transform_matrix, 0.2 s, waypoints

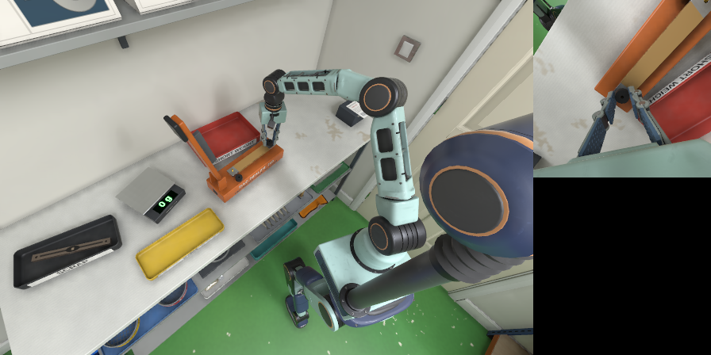R 579 163 109, 0 0 -100, 14 99 0, 29. Base. Camera -80 453 873, 52 -23 -82, -32 -94 6
matrix: -0.990 0.142 0.001 0.579 0.142 0.990 -0.001 0.163 -0.001 -0.001 -1.000 0.109; gripper: 0.029
base: 0.000 0.000 0.000

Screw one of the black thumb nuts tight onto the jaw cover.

matrix: -0.814 0.582 0.008 0.581 0.582 0.814 0.004 0.163 -0.004 0.008 -1.000 0.109; gripper: 0.025
